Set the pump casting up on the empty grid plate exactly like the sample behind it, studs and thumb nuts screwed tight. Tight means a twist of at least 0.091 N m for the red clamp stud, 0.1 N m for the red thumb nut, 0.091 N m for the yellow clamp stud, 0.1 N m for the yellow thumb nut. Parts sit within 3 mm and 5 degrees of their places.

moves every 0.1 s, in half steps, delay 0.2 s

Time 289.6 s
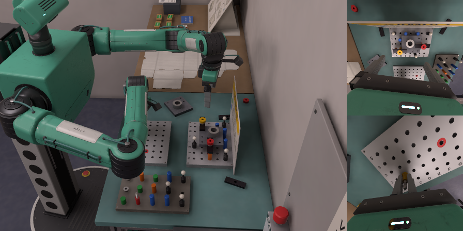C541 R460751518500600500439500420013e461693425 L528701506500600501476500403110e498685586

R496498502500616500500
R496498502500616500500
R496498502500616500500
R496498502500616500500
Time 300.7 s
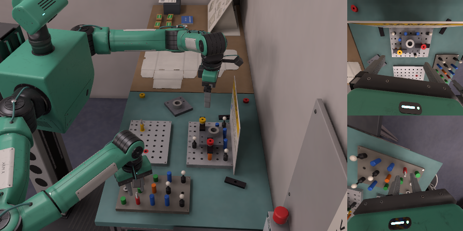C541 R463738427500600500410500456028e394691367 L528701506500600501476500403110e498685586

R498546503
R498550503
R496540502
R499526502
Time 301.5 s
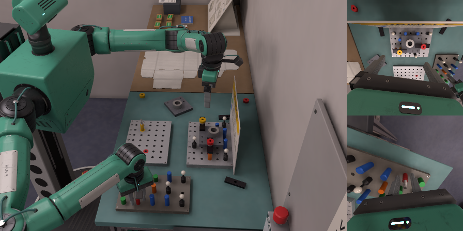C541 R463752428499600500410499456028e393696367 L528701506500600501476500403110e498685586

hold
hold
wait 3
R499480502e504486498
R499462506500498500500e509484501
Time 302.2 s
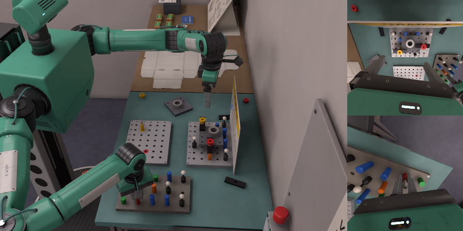C541 R463752428499600500411499455013e393696367 L528701506500600501476500403110e498685586

R499444525500480500500e520484503
R499438551500456500500
R502452585500438500500
R505472615500426500500
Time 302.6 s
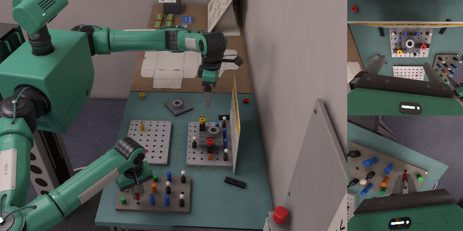C541 R463743431500600500416500445013e398692368 L528701506500600501476501403110e498685586

R505488627500422500500
R504496631500422500500
R503500630500422500500
R505504627500422500500e608504580
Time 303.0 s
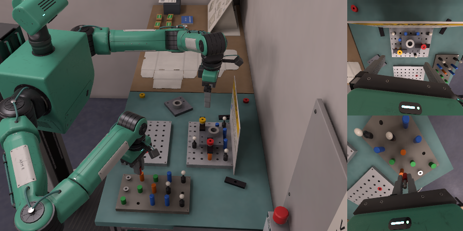C541 R465738456499600500459500409013e421693379 L528702506500600501476500403110e498685586

R504520613502428501500e588510575
R501536594503436499500
R501542557501458498500
R500536523501478498500
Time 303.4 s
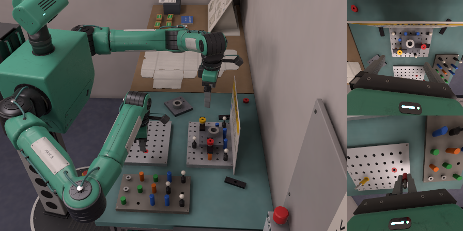C541 R465741483499600500516500401013e441696396 L528701506500600501476500403110e498685586

R497522505
hold
hold
hold
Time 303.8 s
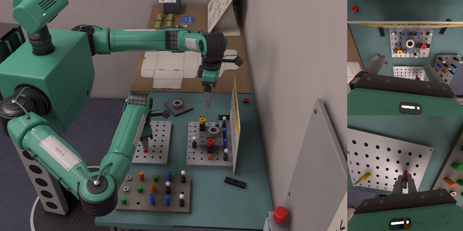C541 R465748488499600501531501405013e443699398 L528701506500600501476500403110e498685586

hold
hold
R498498499
hold
R498498499
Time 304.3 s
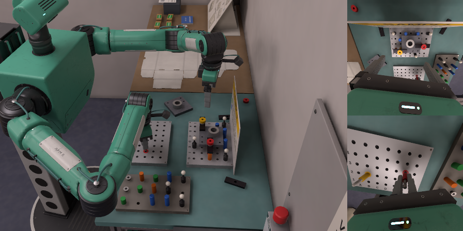C541 R466748488499600501531501405013e443699398 L528701506500600501476500403110e498685586

hold
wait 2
R499504502
R499508502
R497510501499500502500
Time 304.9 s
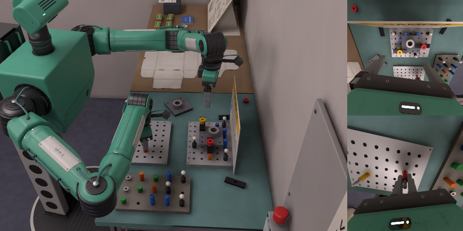C541 R466748487499600501531501405013e443699398 L528701506500600501476500403110e498685586

R497508501
R499504502
hold
hold
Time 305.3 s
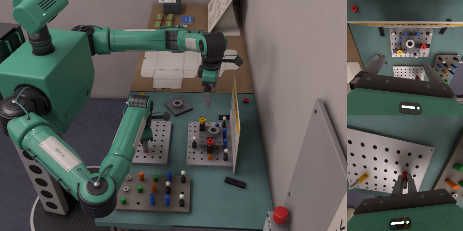C541 R466750488499600500531501405013e443700398 L528701506500600501476500403110e498685586

hold
R497500501500550500500
R497500501500600500500
R498500499498614499500
R498502499498614499500
R498502499500616500500
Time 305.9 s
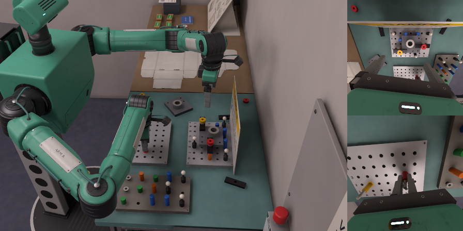C541 R466750488499600500483500402013e442702398 L528701506500600501476500403110e498685586

R498502499500618500500
R498502499499616502500
R498502499499616502500
R497502498498616499500
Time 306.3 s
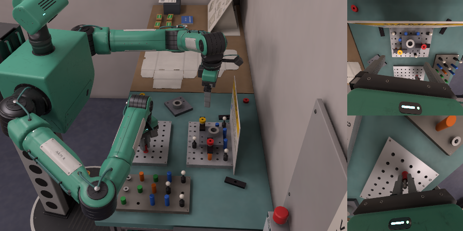C541 R466750488499600501412500452013e442706399 L528701506500600500476500403110e498685586

R497502498498616499500
R497502498499616502500e499508502
R497502498499618502500e502484497
R497502498499618502500
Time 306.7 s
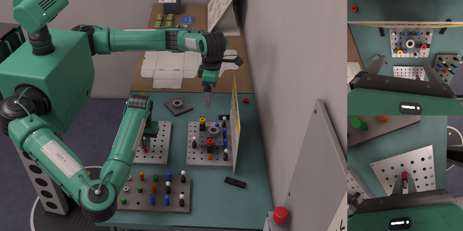C541 R466750488500600500408500538013e441709399 L528702506500600500476500403110e498685586

R495502497499616502500
R495502497499616502500
R494502499499616502500e501494498
R496502500499616502500e505478496
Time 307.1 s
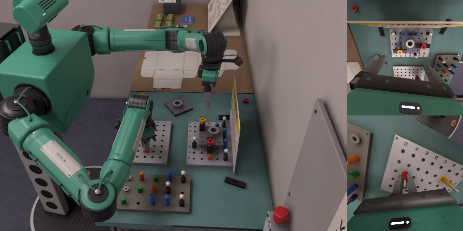C541 R466750488500600500473500596013e441710399 L528702506500600500476500403110e498685586

R496502500499616502500
R496502500499616502500
R496502500501616503500
R496502500500616500500
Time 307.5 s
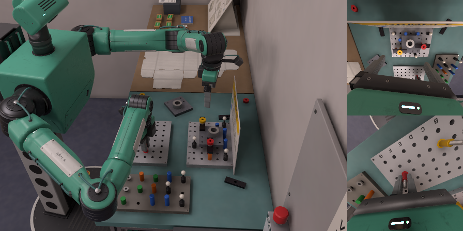C541 R466750487500600500558500581013e442708399 L528701506500600500476500403110e498685586

R496502500500608500500
R496502500502568501500
hold
R497500501500504500500
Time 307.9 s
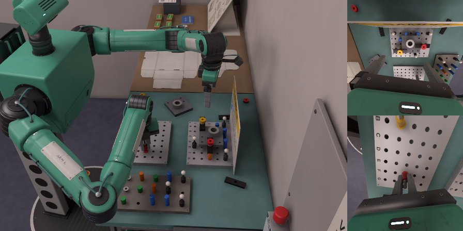C541 R466750487500600500599500513013e441712400 L528701506500600500476500403110e498685586

hold
hold
R497502501500452500510
R497502501502402501509
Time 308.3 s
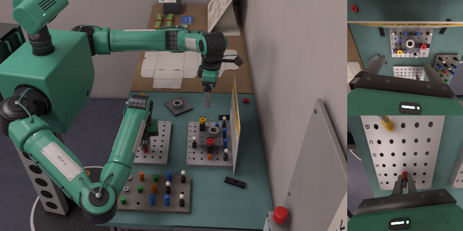C541 R466750487500600500600500508013e441712400 L528701506500600501476500403110e498685586

R497500501502388501500e502478497
R497498501500388500500
R499496502500388500500
R499498502500388500500
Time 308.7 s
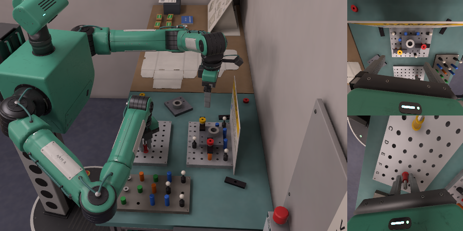C541 R466751487499600500572501570022e441708399 L528701506500600501476500403110e498685586

R499498502501388498500
R497498501501388498500
R497498501500388500500
R497498501500388500500e502480497
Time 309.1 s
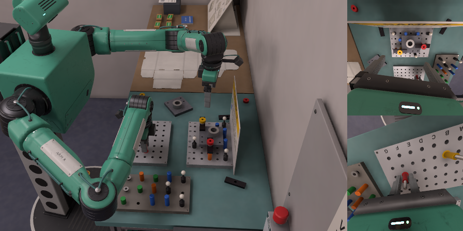C541 R466751488500600500493500600022e442705399 L528701506500600501476500403110e498685586

R499498502500388500500
R499498502500388500500
R497498501502388501500
R498500499502388501500
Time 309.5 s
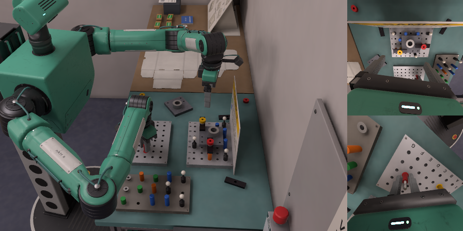C541 R466751488500600500420500560022e443701398 L528701506500600501476500403110e498685586

R499500502500388500500
R499498502501388498500
R497498501500388500500e503480499
R497498501500388500500
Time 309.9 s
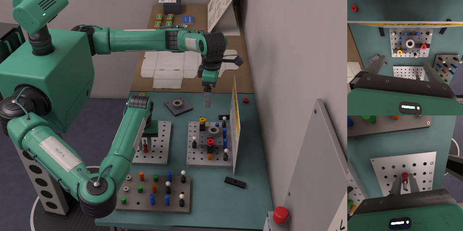C541 R466751488499600500403499477022e443699398 L528701506500600501476500403110e498685586

R499498502500388500500
R497498501500390500500
R497498501500390500500
R497498501500388500500
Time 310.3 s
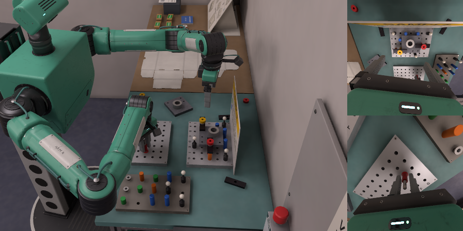C541 R466751487499600500454500411022e443696398 L528701506500600501476500403110e498685586

R499498502500388500500
R499498502500388500500
R499498502500388500500
R498498499500396500500e502484501
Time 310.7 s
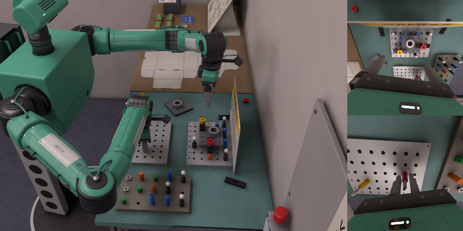C541 R466751488499600500537500407022e443694398 L528701506500600501476500403110e498685586

R498500499500434500500
R497498501500482500478
R499498502500542500500
R499498502500592500500
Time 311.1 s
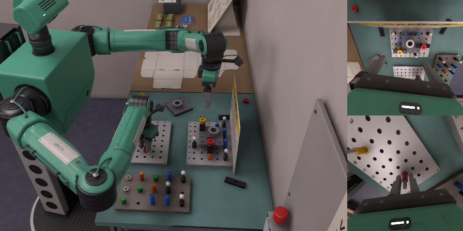C541 R466751487499600500584501446022e443692398 L528701506500600501476500403110e498685586

R499498502500610500500
R499498502500612500500
R499500502500614500500
R500500500500614500500
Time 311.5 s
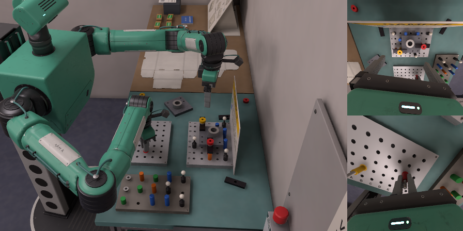C541 R466751487499600500532500405013e443694398 L528701506500600501476500403110e498685586

R498500499500612500500
R498500499500612500500
R498500499499612502500
R498500499499612502500e501504503
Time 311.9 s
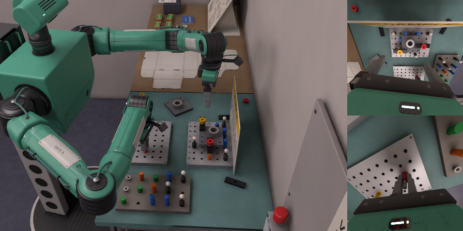C541 R466751488500600501448500415013e443697398 L528701506500600500476500403110e498685586

R498500499500614500500
R497500498500614500500
R497500498499612502500
R497500498499612502500
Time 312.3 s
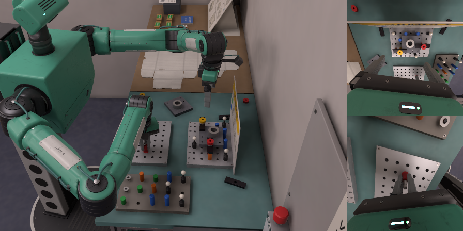C541 R466751488500600501401500485013e443699398 L528701506500600500476500403110e498685586

R497500498499612502500
R497500498499612502500
R495500497499612502500
R495500497499614502500
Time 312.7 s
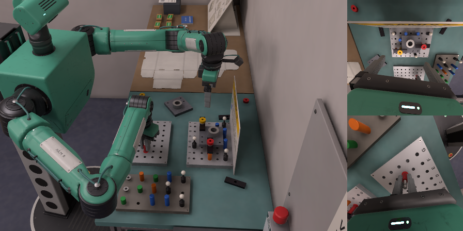C541 R466751488500600500424500565013e442702398 L528701506500600500476500403110e498685586

R494500499499614502500
R494500499499612502500
R494500499499612502500
R494500499499612502500
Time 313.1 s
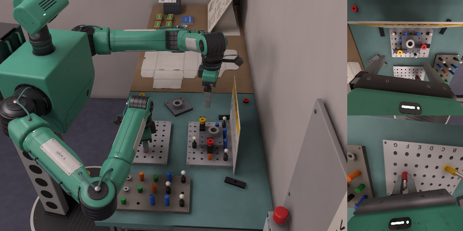C541 R466751488500600500502500600013e442706399 L528701506500600500476500403110e498685586

R495500501499612502500e500514504
R495500501499612502500
R495500501502612501500
R495500501502604501500
